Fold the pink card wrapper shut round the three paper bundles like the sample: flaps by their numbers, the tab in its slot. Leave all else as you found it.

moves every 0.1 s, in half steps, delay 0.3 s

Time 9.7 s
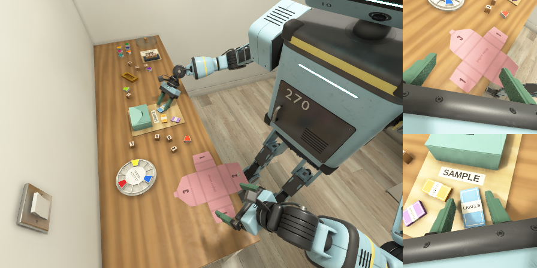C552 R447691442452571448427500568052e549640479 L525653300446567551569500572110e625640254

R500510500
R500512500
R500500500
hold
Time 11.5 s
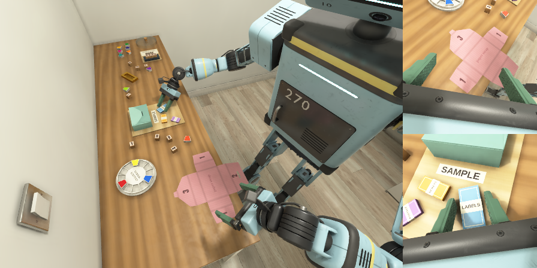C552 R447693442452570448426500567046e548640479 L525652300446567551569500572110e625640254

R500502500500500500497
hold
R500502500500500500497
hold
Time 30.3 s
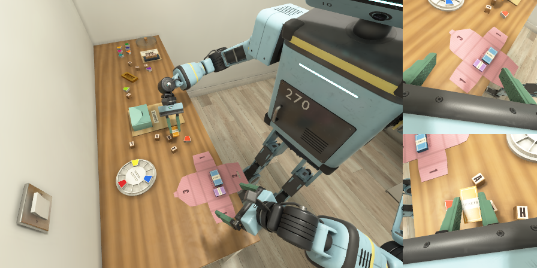C552 R476680383518570431403500475029e526637468 L525652300446567551569500572110e625640254

R561506395
R561510395500496500500
R561516395500496500500e507542425
R560522396500496500500e512542422
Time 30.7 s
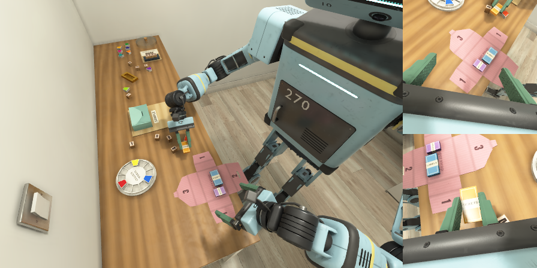C552 R489680360520570432404500471029e525645457 L525652300446567551569500572110e625640254

R559530402e513538423
R555536409500498500500e516532428
R542538429
R528534454
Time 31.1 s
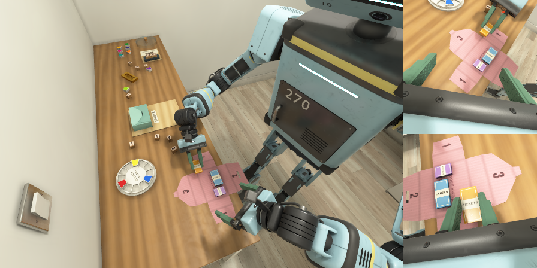C552 R503684338522570432405500469029e527653441 L525652300446567551569500572110e625640254

R516532478
R506524491500498500513
R500512497
R500504500
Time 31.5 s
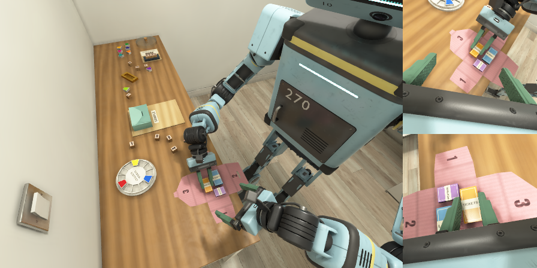C552 R511692324523570432405500468029e530657431 L525653300446567551569500572110e625640254

hold
hold
hold
R500478500 L502524493495504496460
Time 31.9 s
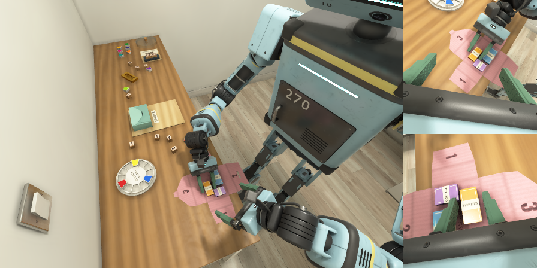C552 R511694324523570433406500467042e531658431 L525652300446567551569500572110e625640254

R498456504502504499540 L503548488490506493460
R492454523506516495540 L505552486483510490460
R489468543516530491540 L504546489479512488461
R490482550523542488531e515504526 L501538492478512487500
R489492546525550487500 L502536493479512485500
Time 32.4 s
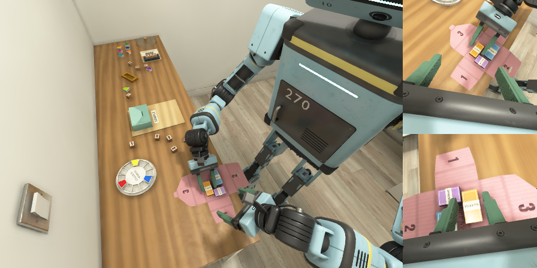C552 R511688325522570433405501470053e529656433 L526659299450571550572501570080e624640254

R490500540526554485500 L503534490479512485500
R490502537528554484500 L503532490478514487500
R492504536530552483500 L502532493478514487500
R492504536528552484500 L502532493478512487500
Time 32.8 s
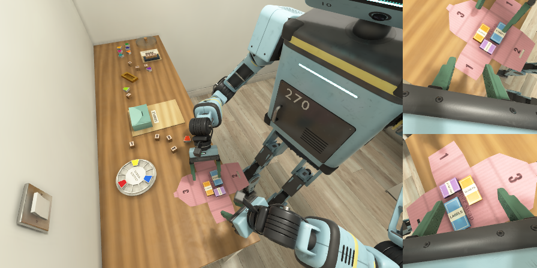C552 R509685335508580440401512503092e533658437 L526667297463583542578504562048e618638253

R492504533529554486500 L501532494479512485500
R492506533529554486500e499504476 L502530493479512485500
R492508533528552484500e473488487 L502530493478514487500
R492510536528552484500e454476499 L502532493478514487500
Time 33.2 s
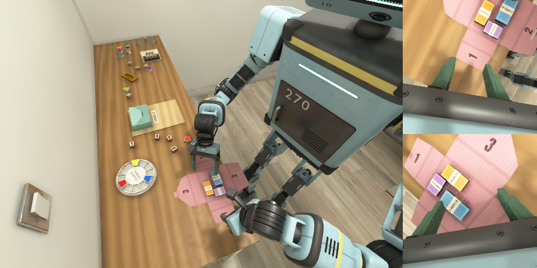C552 R507686343498590457412519544092e535659434 L527674295475592530585506553048e612636254

R490514537528554484500e448470504 L501534494478512487500
R491518539526552485500e452468503 L501536494478512487500
R490526540525546487500e460472510 L501538494478512487500
R491534539520536490500e470476513 L502542493480512487500
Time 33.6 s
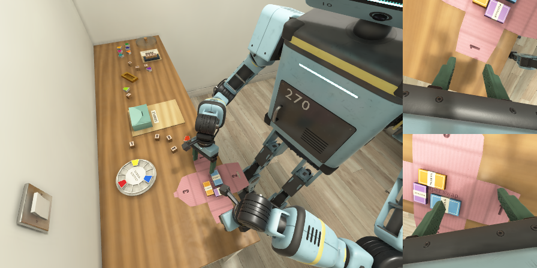C552 R505688350496598479438514577092e527655432 L527681294487598517590504543048e605634257

R495534526511520494500e481484514 L502548493482512489500
R497526512503508498500e490488513 L501548494486510491500
L502542496
R500504500 L502530499497500500500
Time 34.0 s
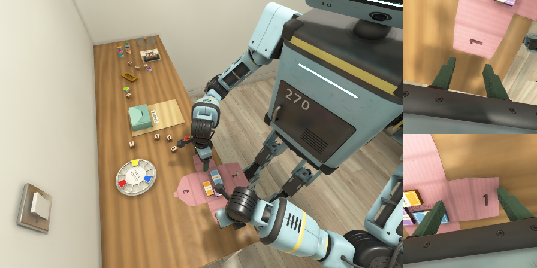C552 R503695359501600496467504594092e520650435 L528691292499600500594501533048e599634261

L502518499
hold
hold
R504502492 L499504506
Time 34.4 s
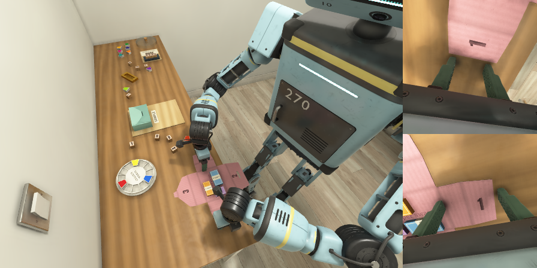C552 R503696359501600497468503595092e520649436 L528697292501600497595500531048e598635263

R508502487 L498502511
R508502487 L495500514
R504502489e493496498 L495500514
Re487490502
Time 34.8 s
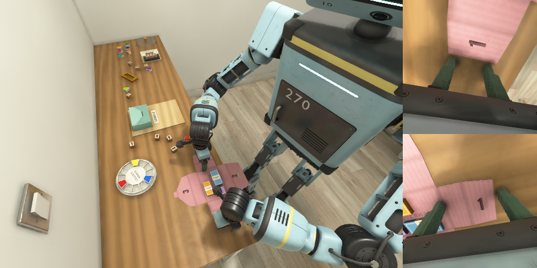C552 R503697359501600498468503595092e520650434 L528697292501600496595500531048e597635263

R504500492
R504496492
R504490492
R503478490493500498500
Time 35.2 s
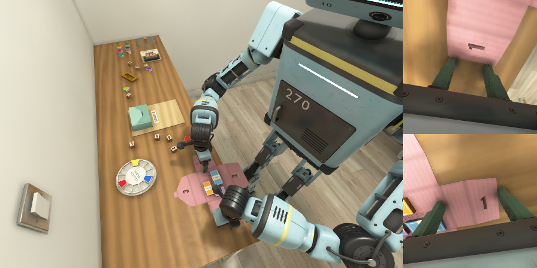C552 R503697358501600498468502595092e518648434 L528697293501600496595500531048e597635264

R505468486488500497500
R506466481488500497500 L499502506
R508470477489500496500
R510474473489500496500 L500502503
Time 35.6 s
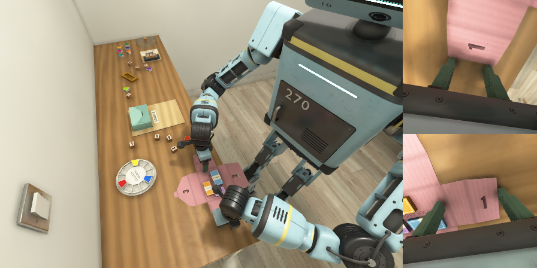C552 R504694358501600496468504595092e517648435 L528697293501600496595500531048e597635264

R511482467
R513498463497498500500
R515514459500498500500e499504466
R517526455500498500500e494500465
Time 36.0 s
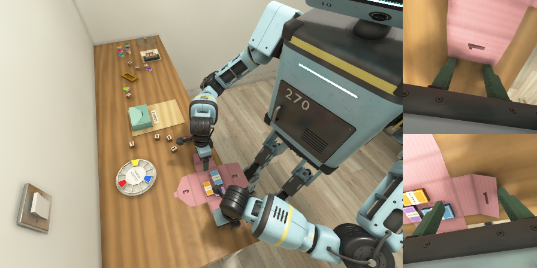C552 R505687354503600491469510594093e516647433 L528697293501600496595500531048e597635263

R518538454497498500500e494498472
R512550469485498494500e506506508
R504560489472498489500
R492524503472500493500
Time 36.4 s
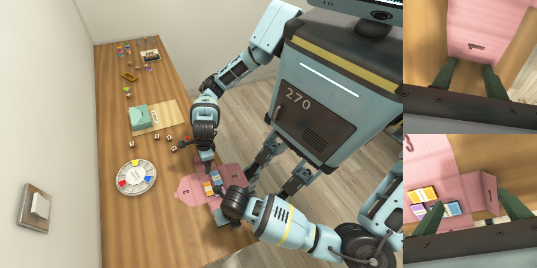C552 R506685349500600498469501595093e513645424 L528697292501600496595501532048e597635264

R500512500482500496500
R504508495
R502506493498500501500 L498502504
R502502493500500500500
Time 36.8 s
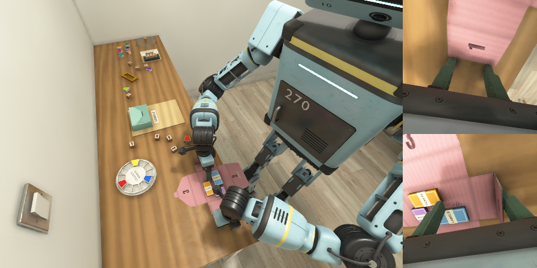C552 R507694347505599485468515594092e516647431 L528697293501600496595500531048e597635264

hold
R502494493496500498500
R502488493494500499500
R503482490492498499500
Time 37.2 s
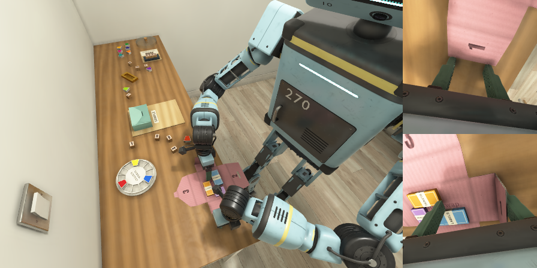C552 R507695347505599486469515594092e516647431 L528697293501600496595500531048e597635264

R505478486489498496500
R507476482485500494500
R507476480482500493500
R511478474480500493500
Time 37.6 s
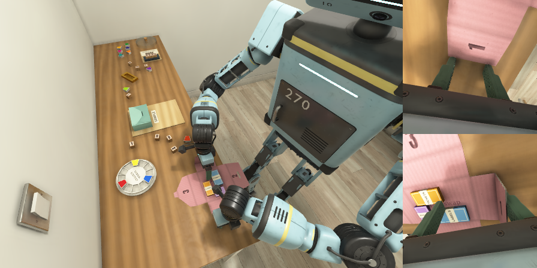C552 R507691346506598482468519593093e516647432 L528697293501600496595500532048e597635264

R511480472480500493500
R514488465481498494500
R515498464484498495500
R514508462492500496500
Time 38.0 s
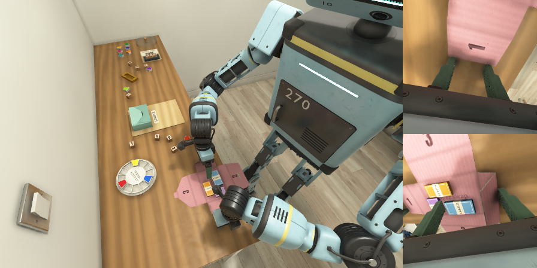C552 R508685343510595471470531590092e516647434 L528697292501600496595500532048e597635264

R512520466498500497500
R511526477504500499500
R504532495512500503485
R496538518523500508500
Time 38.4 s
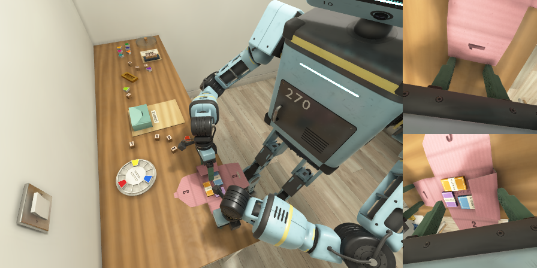C552 R510683337511594467470535589091e516647429 L528697292501600496595500532048e597635264

R489536536530500510479
R486522535528500511500
R488522531526500508486
R494526522520500507500
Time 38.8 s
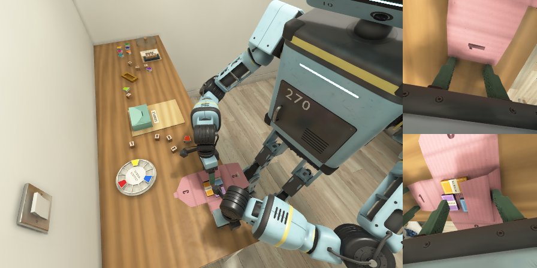C552 R510689339506598483468518593061e515647424 L528697293501600496595500531048e597635264

R497530512514500505497e493494488
R498526504507500502500e490492493
R498522501503500500500e492494496
R500514500e497498500
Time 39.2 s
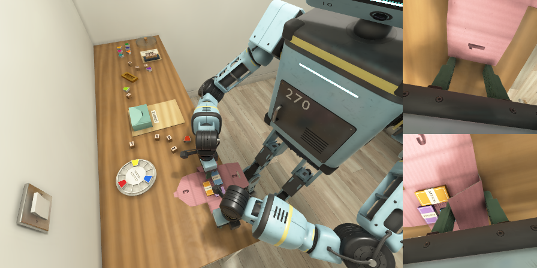C552 R509694344500600498468502595045e514646421 L528697293501600496595500531048e597635264

Re499498498
hold
R500506500500500500503
R500506500500500500503
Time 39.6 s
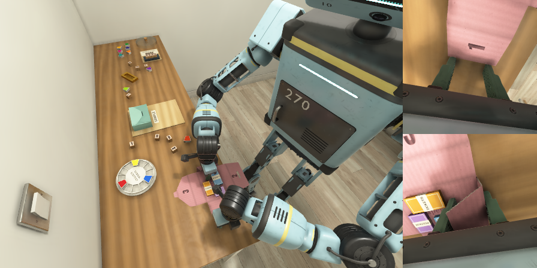C552 R508696344500600499468501595045e512645421 L528697293501600496595500531048e597635264

R500508497 L499502506
R500510497 L499500508
L499498508
L499494508
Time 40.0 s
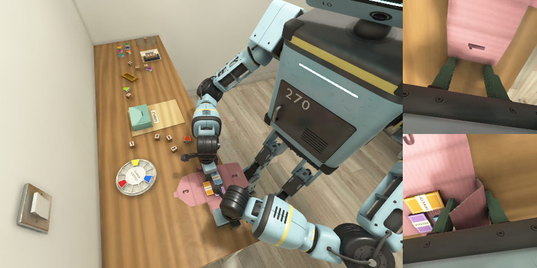C552 R508697344500600499468501595047e512645421 L528697293501600496595500531048e597635264

L500494503
L502496499
L500502497
L499506498
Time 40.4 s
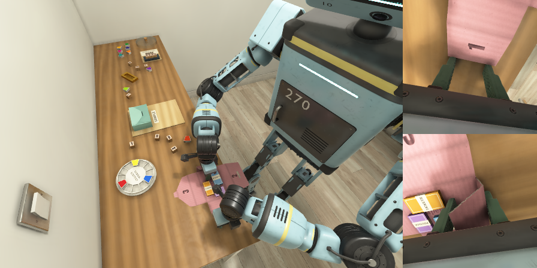C552 R508697344500600499467501595047e512645421 L528697293501600496595501532048e597635263

L497506502
L496502508
hold
L496500508503500500500
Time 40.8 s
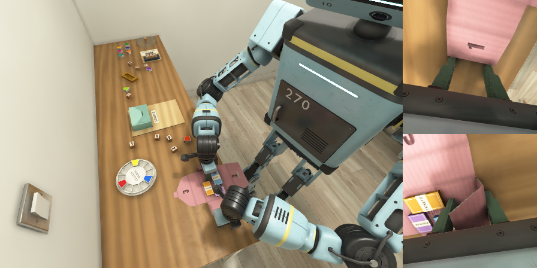C552 R508697344500600499467501595047e512645421 L528697293501600497595500531048e597635263

L496496508507500502500
L496490511514500505500
L496480511516500505500
L495474514515500506500
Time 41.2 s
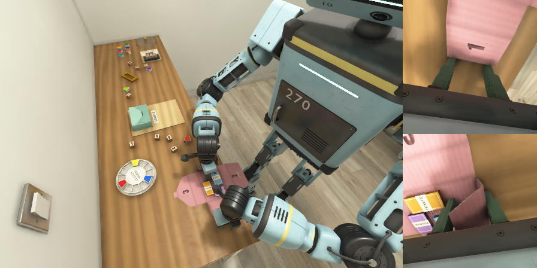C552 R508697344500600499468501595047e512645421 L528697293501600497595500532048e597635263

L493474518
L492476523506500501500
L490484527502500499500
L488492531
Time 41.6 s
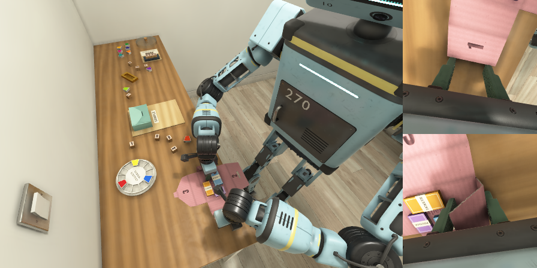C552 R508697344500600499467501595047e512645421 L527693294498600505595501532048e599635261

L488502531498500501500
L488510531
L488512531503500500500
L490512527
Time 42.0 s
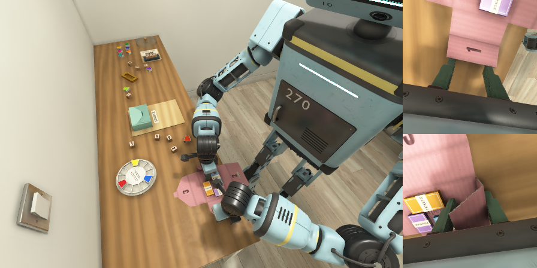C552 R508697344500600499467501595047e512645421 L526690299498600505595500532048e595634264

L496518511503500500500
L501524494
L501526492
L500520497e506512508
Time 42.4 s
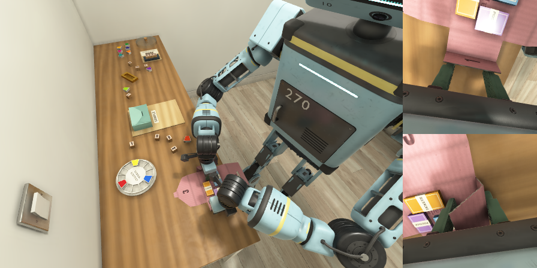C552 R508697344500600499467501595047e512645421 L524692305498600506595500532048e593636267

L498512504
hold
L498500507
L498498507
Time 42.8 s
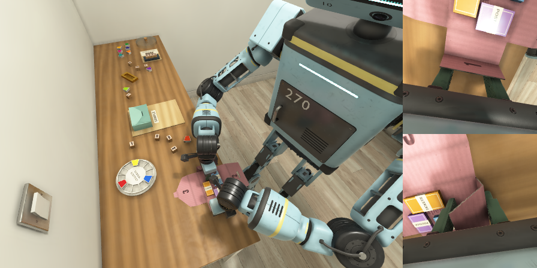C552 R508697344500600499467501595047e512645421 L524697304498600507595500532048e595638268

L498494507503500500500
L496488508507500502500
L496486511512500503500
L495484514518500507500
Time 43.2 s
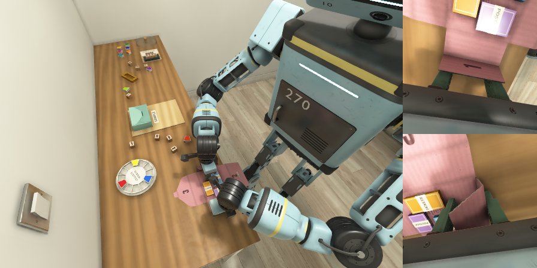C552 R508697344500600499467501595047e512645421 L524697304498600506595500532048e595638268

L493484518523500508500
L491484522527500510500
L490486527528500511500
L490490527527500510500
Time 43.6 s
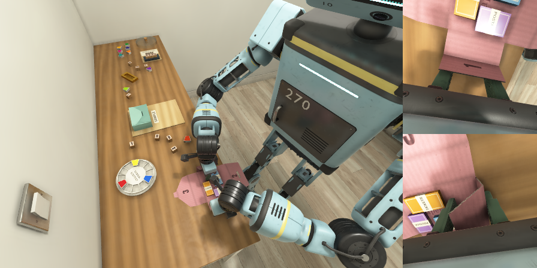C552 R508697344500600499467501595047e512645421 L524694305495599515595500532048e597638266

L490492527529500509500
L490498527529500509500
L490502527524500509500
L489504526522500509500
